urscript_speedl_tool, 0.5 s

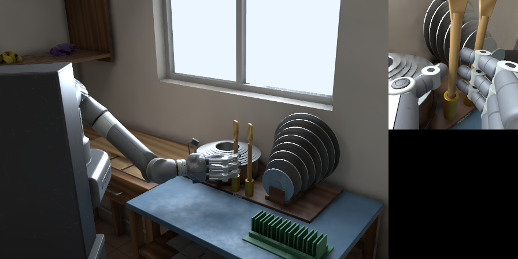R 118 593 1297, 98 0 19, 19 -1 -98, 15, tips 0 -21 176, 30 18 178, 0 18 178, -30 18 178. Base. Camera 721, -1 34 94, 100 4 0

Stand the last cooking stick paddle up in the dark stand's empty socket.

speedl(in_tool([0.000, 0.000, 0.000, 0.00, 0.00, 0.00]), a=5)
rq_move(206)
set_thumb([0.000, -0.010, 0.000])
set_index([0.000, 0.011, 0.000])
set_middle([0.000, 0.011, 0.000])
set_ring([0.000, 0.011, 0.000])
set_base([0.000, 0.000, 0.000])
